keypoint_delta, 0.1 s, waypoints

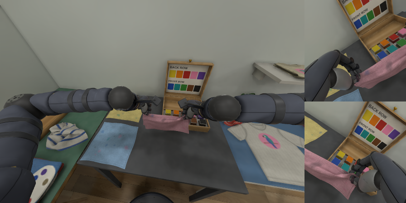R 158 383 312, -15 99 7, 10 -5 99, 0, tips 17 45 122, 24 58 125, 8 57 124, -10 43 56, -22 42 51. L -26 383 338, 16 99 2, -19 5 -98, 0, tips 16 -47 122, 24 -57 125, 6 -56 124, -10 -43 56, -22 -42 51. Base. Head 5 42. Camera 1370, 0 67 74, 100 0 0

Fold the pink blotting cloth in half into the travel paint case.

R499500499502500500502501500t502526486i496482492m497487493r500500500l500500500 L500500501500501495502500504t500492496i498507498m500503498r500500500l501501500 B500500500 E505500
